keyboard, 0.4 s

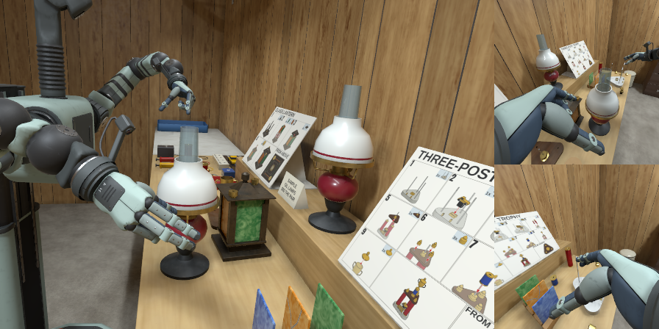R -80 203 426, 74 57 35, 44 -2 -90, 81, tips 12 -10 103, 20 89 104, 5 90 105, -8 34 55. L -210 103 1004, -24 73 -64, -94 0 35, 59, tips 13 11 103, 13 -85 105, 6 -36 63, -9 -34 55. Base. Camera 502, 2 25 97, 100 -8 0

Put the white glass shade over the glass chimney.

esc
